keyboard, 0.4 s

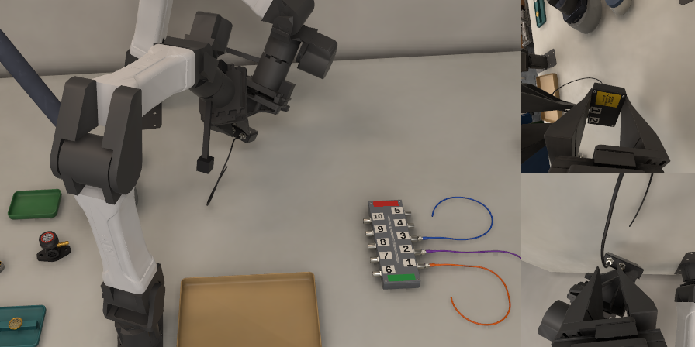R -74 808 915, 28 82 50, -96 25 14, 28. L -100 831 977, -42 79 -45, 24 58 78, 49. Camera 931, -3 71 71, 100 4 0

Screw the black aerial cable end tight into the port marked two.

R> a7 f3 k12 q28 l37 L> x10
